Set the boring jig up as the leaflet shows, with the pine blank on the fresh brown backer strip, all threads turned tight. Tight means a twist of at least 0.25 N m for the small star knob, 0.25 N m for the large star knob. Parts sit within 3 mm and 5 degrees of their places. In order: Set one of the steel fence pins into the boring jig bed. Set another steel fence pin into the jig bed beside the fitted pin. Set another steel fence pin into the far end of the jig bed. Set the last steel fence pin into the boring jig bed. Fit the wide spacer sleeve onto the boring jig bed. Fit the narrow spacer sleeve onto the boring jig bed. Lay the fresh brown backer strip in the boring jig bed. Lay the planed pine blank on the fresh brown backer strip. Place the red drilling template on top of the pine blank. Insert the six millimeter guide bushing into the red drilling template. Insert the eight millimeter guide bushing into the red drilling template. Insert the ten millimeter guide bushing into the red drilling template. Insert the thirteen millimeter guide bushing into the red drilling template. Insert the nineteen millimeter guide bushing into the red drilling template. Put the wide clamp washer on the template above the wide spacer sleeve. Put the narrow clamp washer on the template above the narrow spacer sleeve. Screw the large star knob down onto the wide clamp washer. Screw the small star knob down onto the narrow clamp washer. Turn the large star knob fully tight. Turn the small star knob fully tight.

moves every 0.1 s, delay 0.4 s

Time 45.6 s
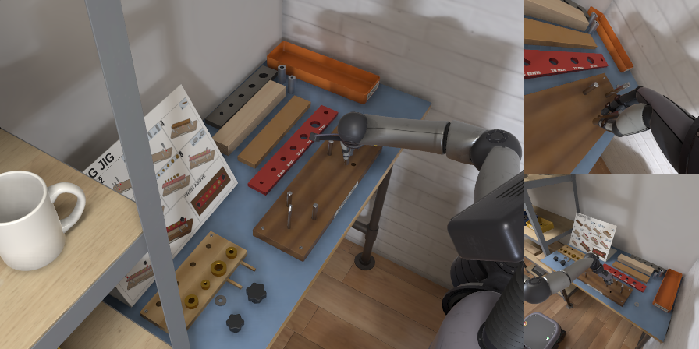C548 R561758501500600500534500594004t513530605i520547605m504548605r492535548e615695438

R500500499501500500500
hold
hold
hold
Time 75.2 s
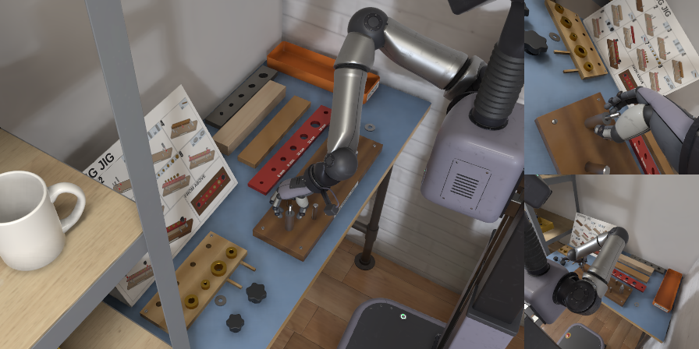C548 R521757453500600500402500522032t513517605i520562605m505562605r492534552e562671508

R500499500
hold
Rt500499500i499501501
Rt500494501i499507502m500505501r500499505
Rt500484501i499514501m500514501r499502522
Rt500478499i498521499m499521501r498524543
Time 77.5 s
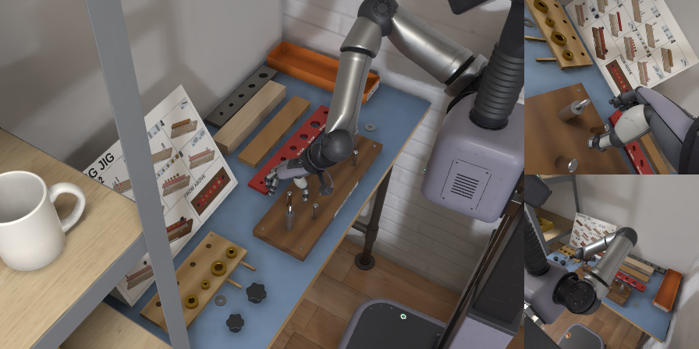C548 R519757470500600500404500529068t513499604i517579607m504580605r490581602e570670522

R494508571501508500500i500501498e529507526
R495508571501508500500e527509523
R495508571501509500500i501502498
R495508570500509500500
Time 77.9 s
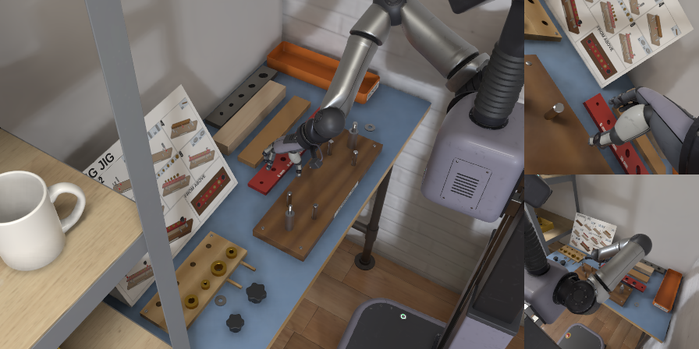C548 R517760493500600499407500537066t512500605i517577607m503579605r490581602e580671532

R494509570500508500500
R494509566500508500500i500501500
R495513553501506500500
R497516535501504500500
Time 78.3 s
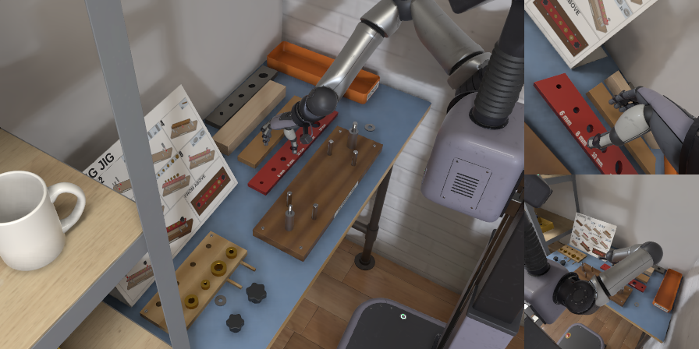C548 R516763517500600500411500546067t512499605i518578606m503579605r490581602e589673539

R499513518
hold
hold
hold
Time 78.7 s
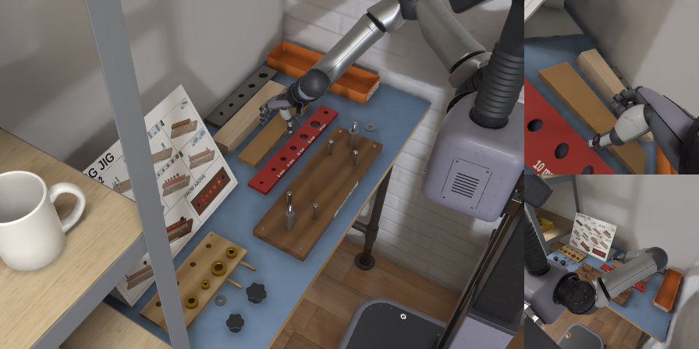C548 R514766537500600500415500553068t512499605i518580606m503579605r490581602e591676541

R500500499
hold
R500503499
R500508498e500509502
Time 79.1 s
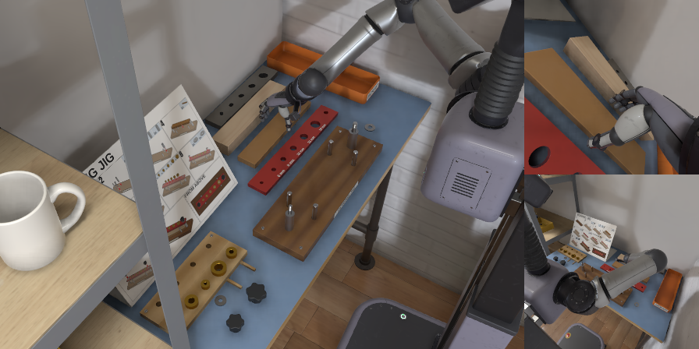C548 R514769540500600500416500554068t512499605i518580606m503579605r490581602e591677541

R500513498t500504500i500496500m501495500r500496500
R500516499
R500513499i500496500m500495500r500496500
R500508499t500503500i500496500m500495501r500495500
Rt500503500i500496500m500495500
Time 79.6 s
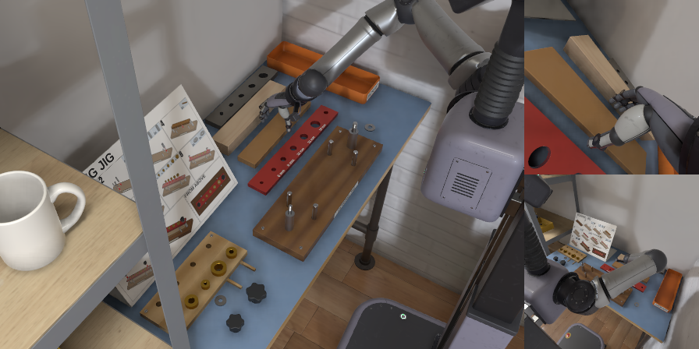C548 R514771540500600500416500554068t512499605i518580606m503579605r490580602e590679541

Rt500503500i500496500m500500499r500495500
R501500499t500503500i500496500m500501500r500495500
Rt500498500i500496500r500495500
Rt500508500i500496500m500497500r500499500
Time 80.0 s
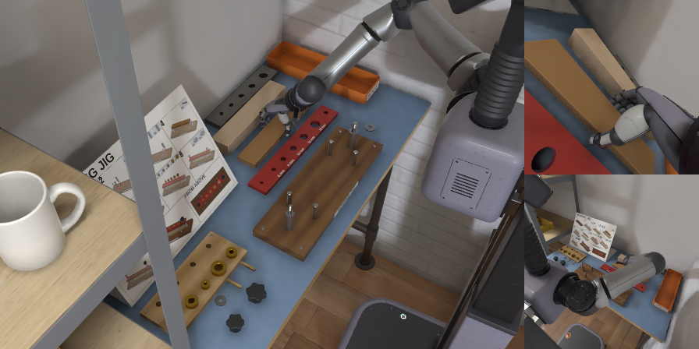C548 R514775540500600500416500554057t513504605i518574606m503573606r490574602e589682542

Rt501519498i500491499m500493499r500498500
Rt502528496i500488499m500491499r500497500
Ri499487499m500493499
Rt501527496i499484498m500491499
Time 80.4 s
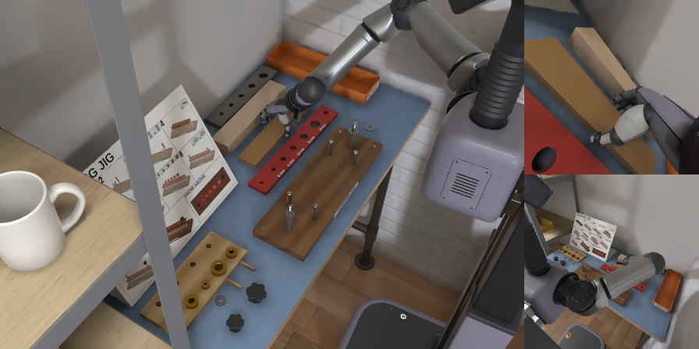C548 R514775540500600500416500554056t513503605i518571605m503574605r490570602e590682542

hold
hold
R500498498
hold
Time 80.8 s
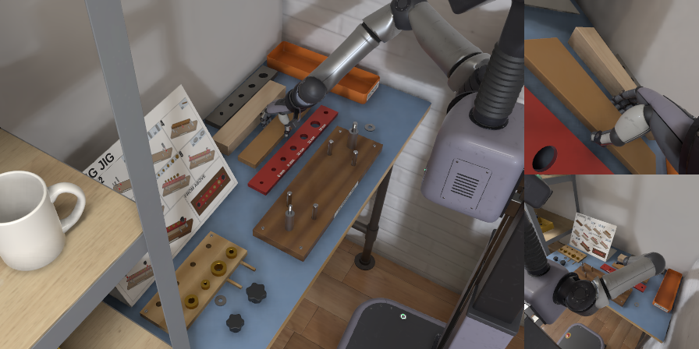C548 R514775540500600500416500554051t513507605i517571605m503571605r490571602e590682542

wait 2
R500485498
R501473497500502500500
R503463494500509500500
R506462489500517500500
R509463483500527500500t500527495
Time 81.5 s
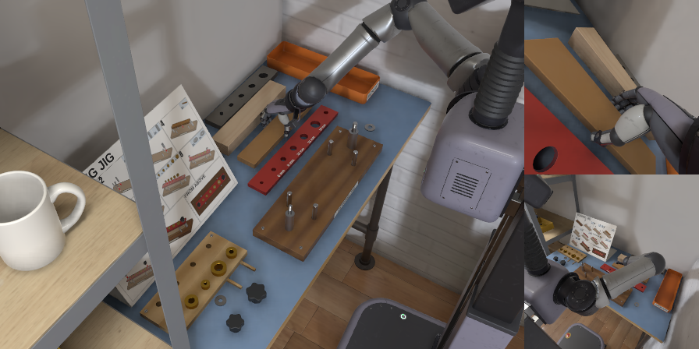C548 R514775540500600500416500554051t513506605i517570605m503571605r490571602e590681541

R511465479500534500500e494482491
R513466476500539500500
R514467475500541500500
R513469476500541500500
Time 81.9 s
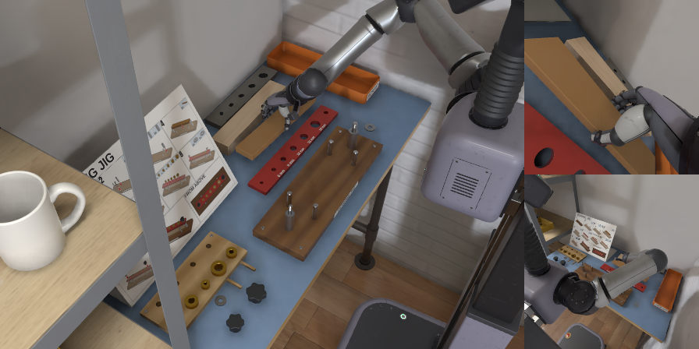C548 R515765538500600500422500563051t513506605i517570605m503571605r490571602e591674540

R512471477501540500500
R512475477501538499500
R512479477500535499500
R513484476500533500500t499527495i500484498
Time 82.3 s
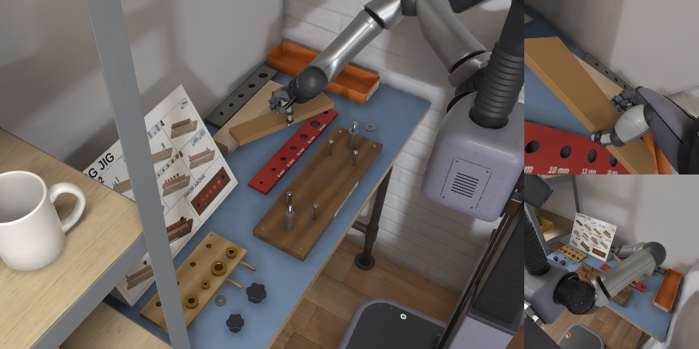C548 R519754531500600499455500589051t513507605i517571605m503571605r490571603e587668536

R513489476500533500500
R513493476500536500500
R513496476500538499500
R513497475500539499500
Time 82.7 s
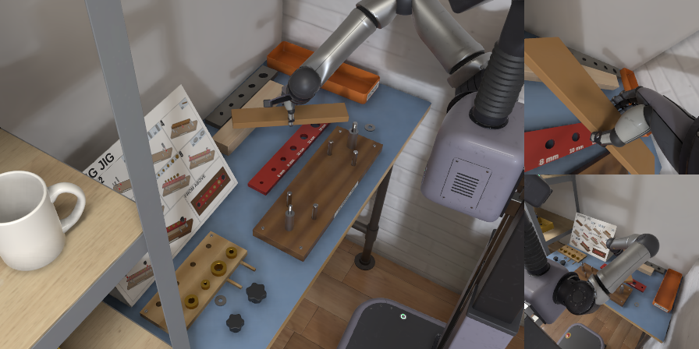C548 R523747525500600500495500600051t513507605i517571605m503571605r489571603e582665531

R514498475500539499500
R514498475500540500500
R514498476500540500500
R513498476500541500500
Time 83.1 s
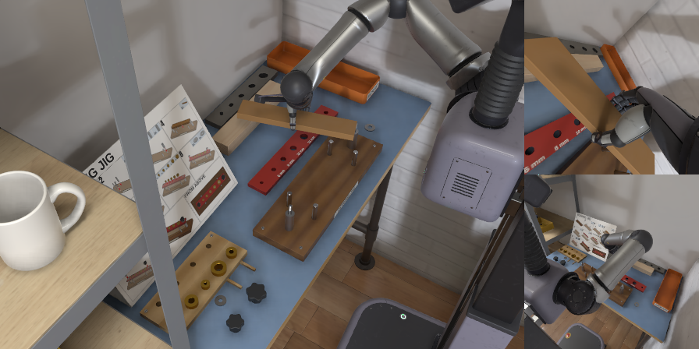C548 R527745517500600500535500594051t512507604i517570605m503571605r489571603e576666526

R513498476500541500500
R513498475500541500500
R514498475500541500500
R514498475500541500500
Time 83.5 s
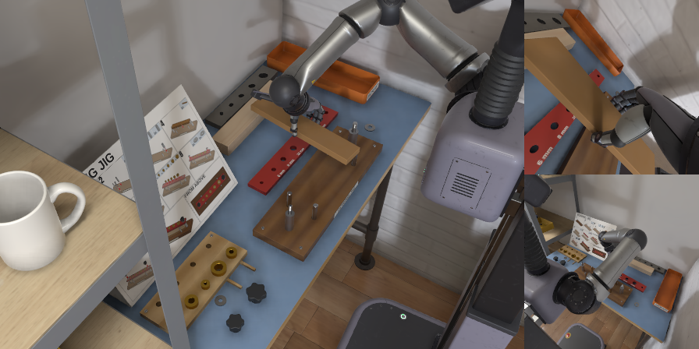C548 R531744509500600500572500569051t512507604i517570605m503571605r489571603e573668523

R515498475500541500500
R515498475500541500500
R514498475500541499500
R513499476500541499500
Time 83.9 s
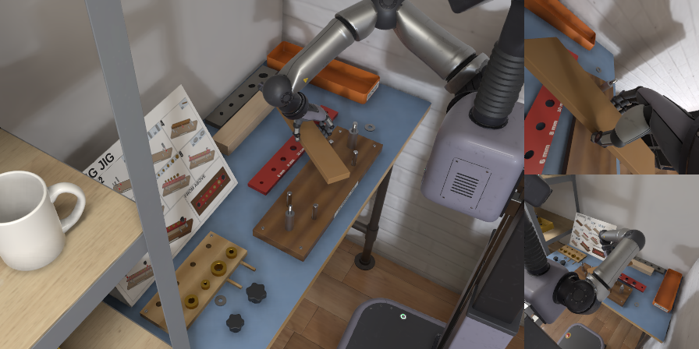C548 R535744502499600500595501530051t512507604i517570605m503571605r489571603e572669523

R513501477500540499500
R511506481500533500500t501527496r500496499
R510513484500525500500
R506521489500515500500
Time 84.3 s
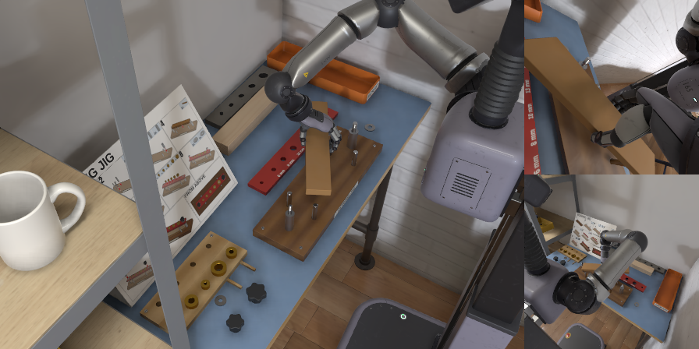C548 R539744494499600500599501485051t512507604i517570605m503571605r489571603e575670526

R503525494
R501520497
hold
hold
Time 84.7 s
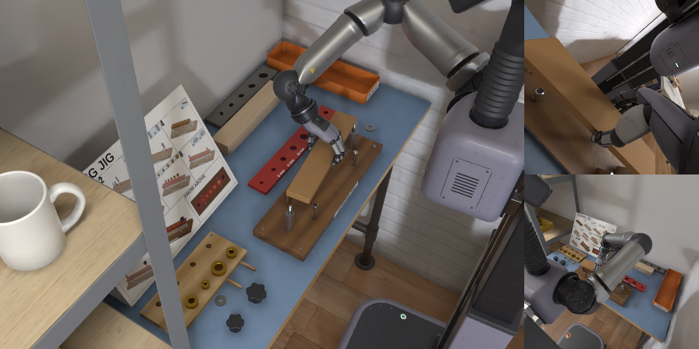C548 R543747488500600500587500451051t512506604i517570605m503571605r489571602e577670529

hold
hold
R501501499
R501502500499501500500
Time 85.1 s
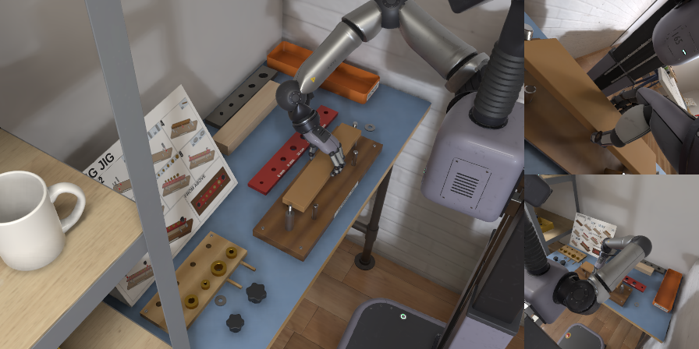C548 R543753487500600500585500447051t512506604i517570605m503571605r489571602e576673529

R501504500
R501504500
R501505499
R500505499
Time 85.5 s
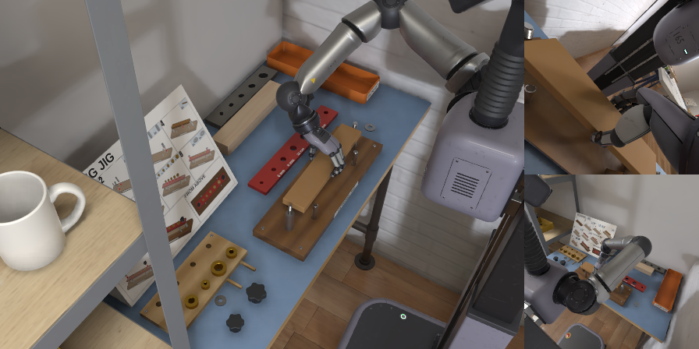C548 R543754487500600500585500447051t512506604i517570605m503571605r489571602e576673530

R500506499
R500506499t502527495i500485498
R501506499
R501506499
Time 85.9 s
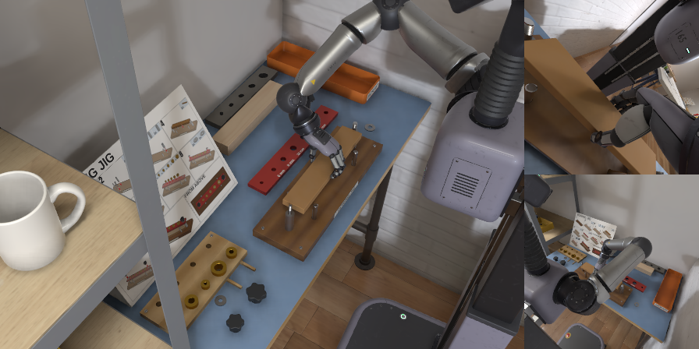C548 R543756487500600499585500447051t512506604i517570605m503571605r489571602e576675530

hold
R500502499
hold
hold
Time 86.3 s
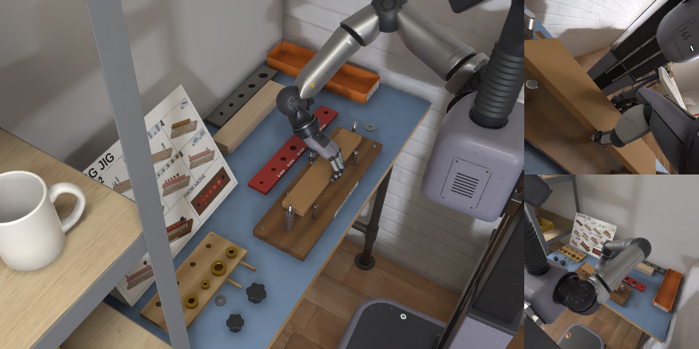C548 R543758487500600499585500447051t513506604i518570605m503571605r489571602e575676530

hold
R501507499
R501515499
R501523500501499500500
R500524500
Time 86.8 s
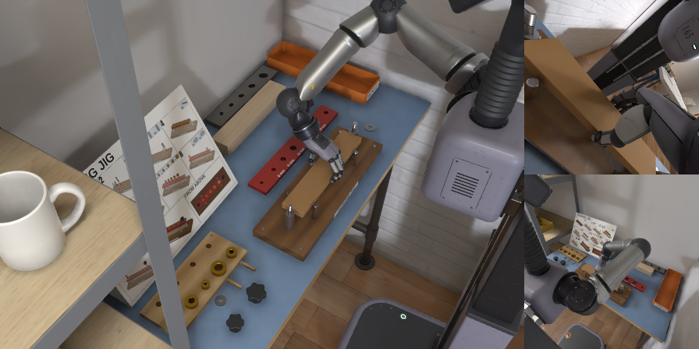C548 R543759487500600499585500447051t513506604i518570605m503571605r489571602e575676530

R500520499
R500515499500500500500
R501508499
hold
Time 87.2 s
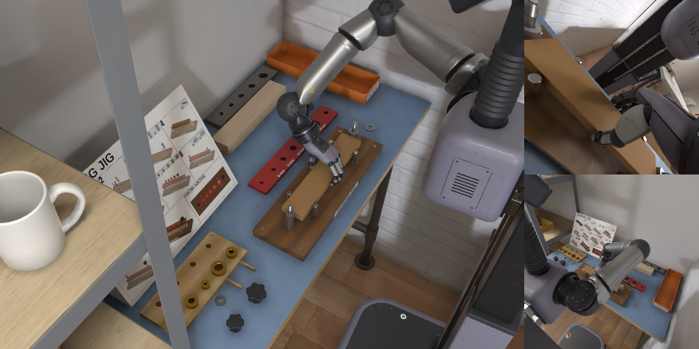C548 R543764488500600500585500447051t513506604i518570605m503571605r489571602e573680529

hold
hold
hold
hold
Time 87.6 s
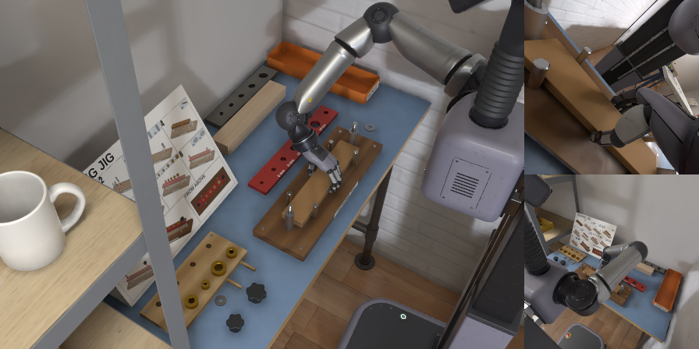C548 R543769488500600500585500447051t513506604i518570605m503571605r489571602e572682529

R500499499t500514499i500492499m500495499r500498500
R500498499t501500500i500499500m500499500r500499500
Rt500499500i500502500m500502500r500502500
R500496499t500498500i500503500m500503500r500503500
R500487499t500498500i500504500m500504500r500505500
R500477500500499500500t500493500i500507500m500508500r500508500
R497472504500494500500t500494500m500506500
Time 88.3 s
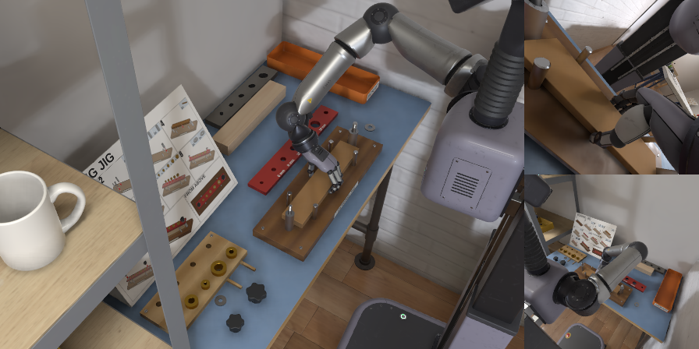C548 R543769488500600500585500447055t513504604i518571605m503571605r489571602e572682529

R493475509500487500500t500497500i500504500
R487483515500477500500
R483491520500469500500t500501500
R481496524501463500500t500501500
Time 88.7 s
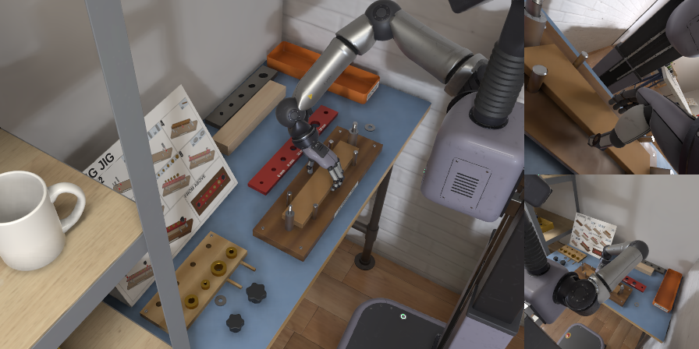C548 R543764488500600500586500448068t513498604i518578605m503579605r489579602e573679529

R480499526501460500500
R479500527501459500500
R479501527501460500500
R479501527501460500500
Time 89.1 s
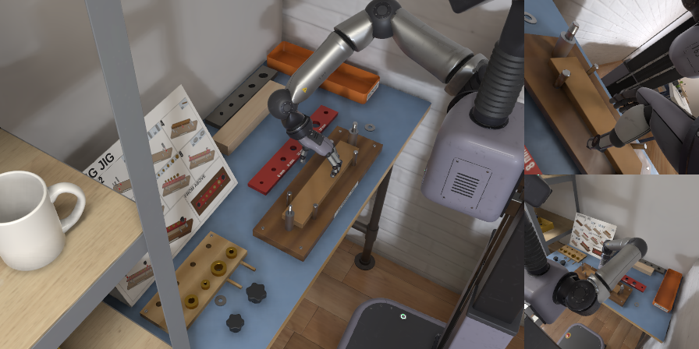C548 R539759494500600499597500476068t513498604i518580605m503579605r489580602e571678526

R479500527501460500500
R479500528501459500500
R478500528501459500500
R478500528500459500500
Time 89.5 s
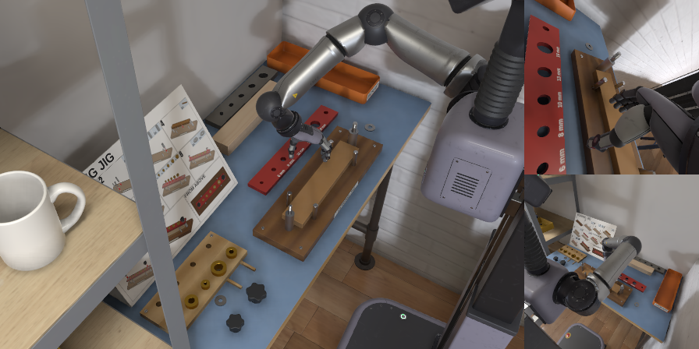C548 R532760503500600500598500521068t513499604i518580605m503579605r489580602e567679521

R479500527500460500500
R479500527500460500500
R479500527501460500500
R479500528501459500500
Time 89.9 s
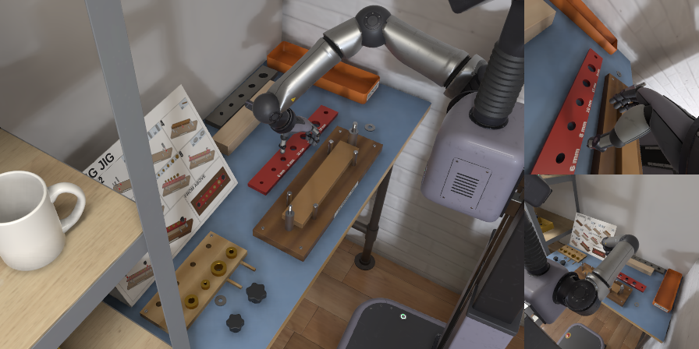C548 R525760513500600500579500562068t513499604i518580605m503579605r489580602e566678519

R479500528501459500500
R479500527500459500500
R479500527500460500500
R479500527500460500500
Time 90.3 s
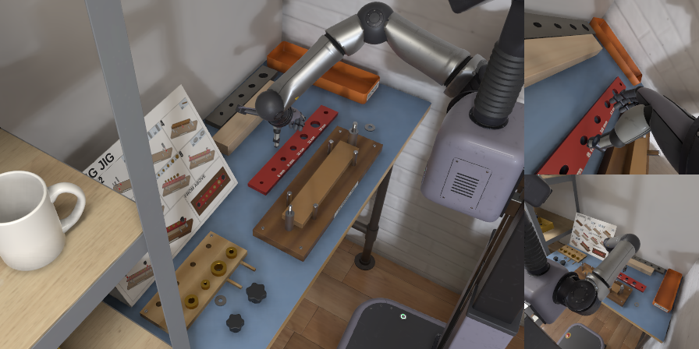C548 R518760522500600501544499590068t513499604i518580605m503579605r489580602e567676521

R479501528500460500500
R479500527500459500500
R479500528500459500500
R479500527500459501500
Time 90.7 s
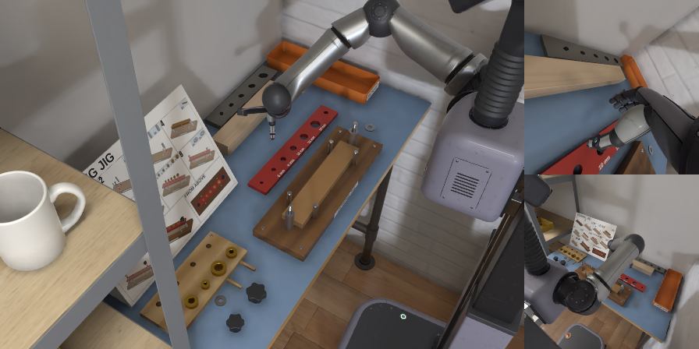C548 R511761531500600500500500600068t513499604i518580605m503579605r489580602e571675525

R480500528501460501500
R480500527501460501500
R481500525501461500500
R484503521500468500500
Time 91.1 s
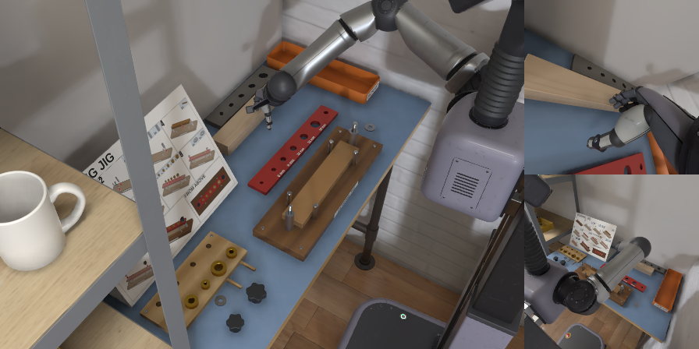C548 R504761541500600500456500590068t513499604i518580605m503579605r489580602e577675531

R488507516500477500500
R492506509500487501500
R496503504
hold
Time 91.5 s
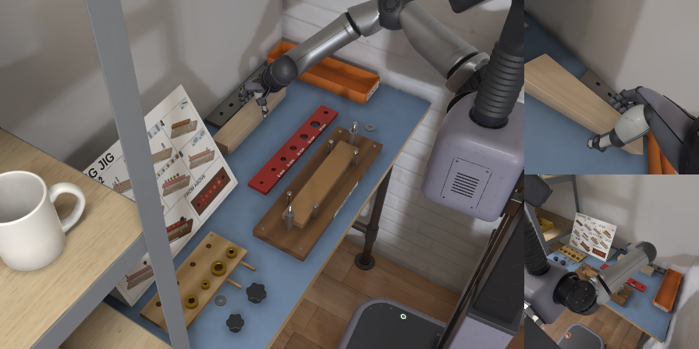C548 R498762549500600500423500563068t513499604i518580605m503579605r489580602e580678535

hold
hold
hold
hold
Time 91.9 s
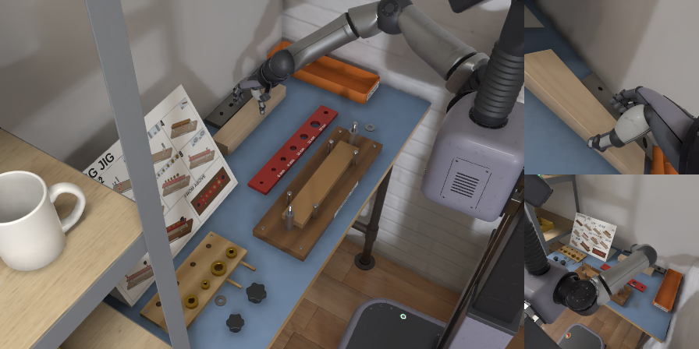C548 R496764552500600500416500554068t513499604i518580605m503579605r489580602e581681536

R501499498
R501499497
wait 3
R500503499
R500508499
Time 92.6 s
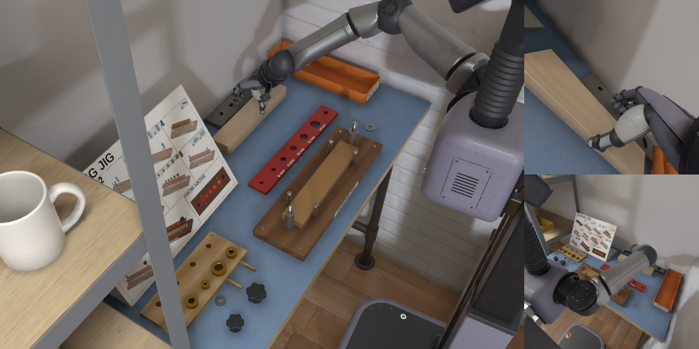C548 R496764552500600500416500554068t513499604i518580605m503579605r489580602e581681536

R500514499
R500517499t500505500i500496500m500496500r500495500
R500516500t500506500i500495500m500495500
R501513499t500506500i500495500m500495500r500495500
R500508499t500506500i500495500m500495500r500495500
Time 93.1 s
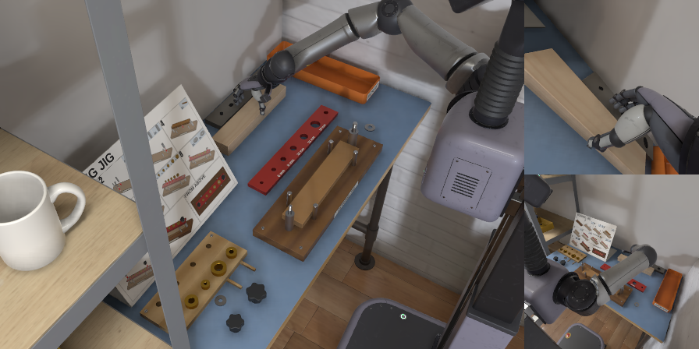C548 R496765552500600500416500554068t513499604i518580605m503579605r489580602e580682536

Rt500506500i500495500m500495500r500495500
Rt500505500i500499500m501500500r500495500
Rt500506500i500497500m500499500r500499500
Rt501516499i500492500m500496499r500498500
